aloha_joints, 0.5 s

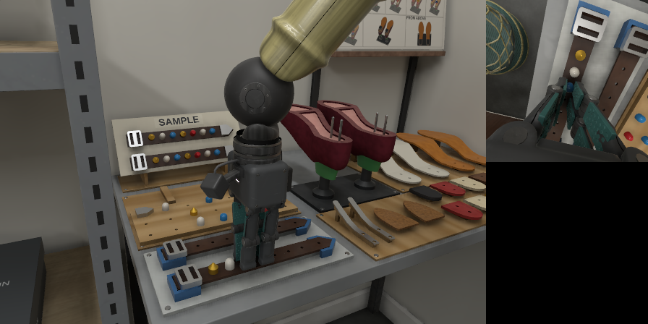R joints 134 4 30 109 -41 -38 146, 668 3 26, 0 0 -100, 100 -4 0, 12. Torso joints 525. Camera 291 218 325, 83 -43 -35, -45 -89 2
[2.343, 0.069, 0.526, 1.907, -0.715, -0.656, 2.554, 0.11, 0.525]

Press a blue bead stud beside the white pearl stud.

[2.345, 0.069, 0.527, 1.907, -0.713, -0.658, 2.553, 0.25, 0.525]
